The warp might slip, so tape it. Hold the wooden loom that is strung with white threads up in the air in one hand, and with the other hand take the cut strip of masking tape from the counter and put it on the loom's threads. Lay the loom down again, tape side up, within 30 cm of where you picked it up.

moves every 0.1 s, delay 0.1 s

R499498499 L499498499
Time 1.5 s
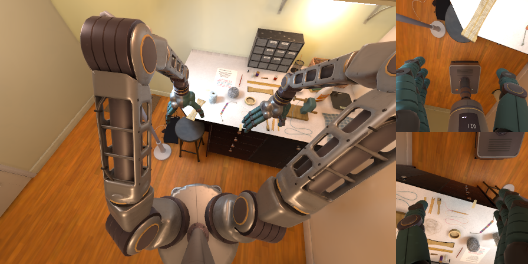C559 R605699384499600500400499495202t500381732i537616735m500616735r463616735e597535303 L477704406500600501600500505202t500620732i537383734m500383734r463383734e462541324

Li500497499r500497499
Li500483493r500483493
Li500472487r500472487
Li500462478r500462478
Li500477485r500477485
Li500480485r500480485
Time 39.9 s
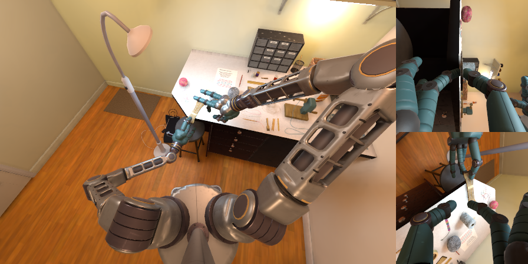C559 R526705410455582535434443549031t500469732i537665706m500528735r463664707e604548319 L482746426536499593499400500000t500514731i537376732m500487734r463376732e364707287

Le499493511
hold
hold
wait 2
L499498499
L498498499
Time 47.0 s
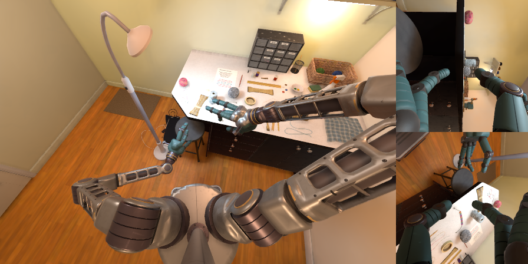C559 R545699385454582534434443549059t500455732i537665706m500542735r463664707e614540293 L475750408536500593500400500074t500553732i537337708m500450735r463337708e356699282

hold
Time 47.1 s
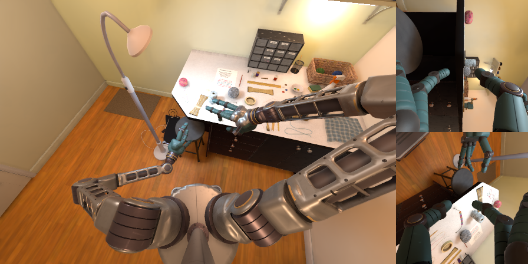C559 R545699385454582534434443549059t500455732i537665706m500542735r463664707e614540293 L475750408536500593500400500074t500553732i537337708m500450735r463337708e356699282

done
